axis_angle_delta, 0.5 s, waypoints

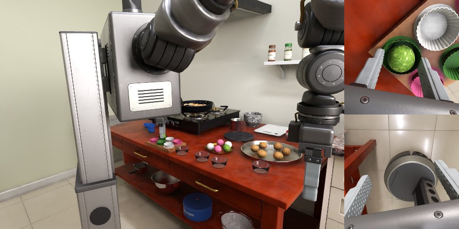R 280 -462 224, 1 1 -100, -82 -57 -1, 92. L 283 482 48, 0 0 -100, -51 -86 0, 50. Base. Camera -104 -727 451, 34 91 -21, 93 -36 -4

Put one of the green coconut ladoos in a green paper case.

right position: 0.0 0.0 0.0
left position: 0.5 -0.6 2.7; rotation: 0.03 0.07 -1.00 1.0; gripper: 5.0
base: 0.0 0.0 0.0
